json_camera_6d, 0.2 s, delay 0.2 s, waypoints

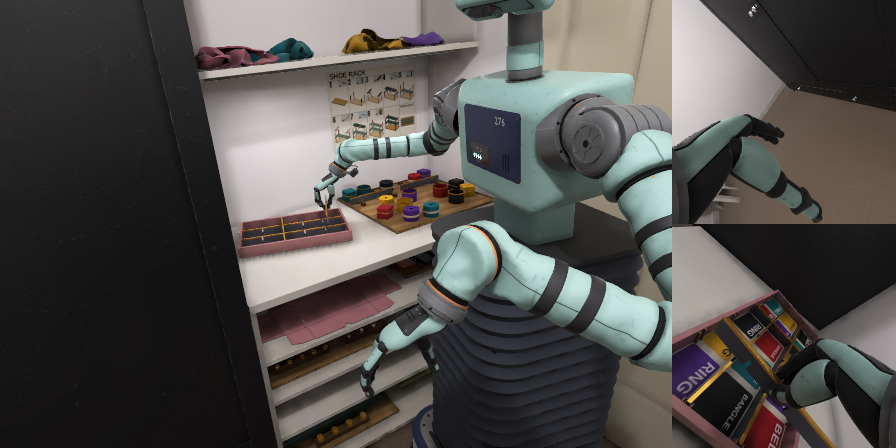R -34 -62 1412, 9 91 40, -98 15 -10, 0, tips 13 33 104, 18 46 105, 3 44 106. L 91 211 571, 9 91 40, 97 -18 19, 81, tips 13 10 103, 18 -89 104, 3 -90 105. Base. Camera 590, -9 -91 -40
{"right": {"position": [-0.034, -0.062, 1.412], "rotation": [0.153, 0.386, -0.910, -0.984, 0.148, -0.103], "gripper": 0.000, "thumb": [0.013, 0.033, 0.104], "index": [0.018, 0.046, 0.105], "middle": [0.003, 0.044, 0.106]}, "left": {"position": [0.091, 0.211, 0.571], "rotation": [-0.241, -0.367, 0.898, 0.966, -0.179, 0.186], "gripper": 0.081, "thumb": [0.013, 0.010, 0.103], "index": [0.018, -0.089, 0.104], "middle": [0.003, -0.090, 0.105]}, "base": [0.000, 0.000, 0.000]}

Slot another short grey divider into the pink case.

{"right": {"position": [-0.049, -0.041, 1.404], "rotation": [0.178, 0.381, -0.907, -0.979, 0.159, -0.126], "gripper": 0.000, "thumb": [0.014, 0.043, 0.101], "index": [0.018, 0.040, 0.103], "middle": [0.004, 0.040, 0.104]}, "left": {"position": [0.092, 0.211, 0.570], "rotation": [-0.241, -0.368, 0.898, 0.966, -0.178, 0.186], "gripper": 0.081, "thumb": [0.013, 0.010, 0.103], "index": [0.018, -0.089, 0.104], "middle": [0.003, -0.090, 0.105]}, "base": [0.000, 0.000, 0.001]}
